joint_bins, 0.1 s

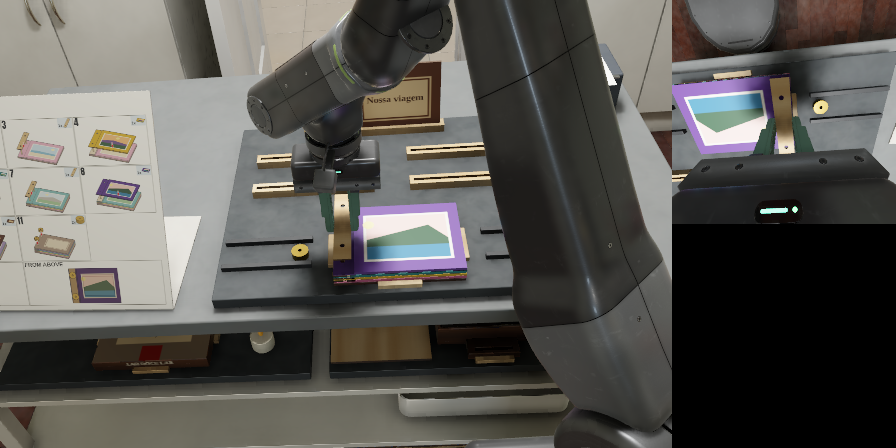R joints -40 37 91 0 52 42, 465 251 962, 0 0 -100, 4 100 0, 23. Torso joints 497. Base. Camera -198 222 1586, 72 4 -69, -2 -100 -8

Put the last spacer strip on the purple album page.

128 128 128 128 127 128 0 128 128 128 128
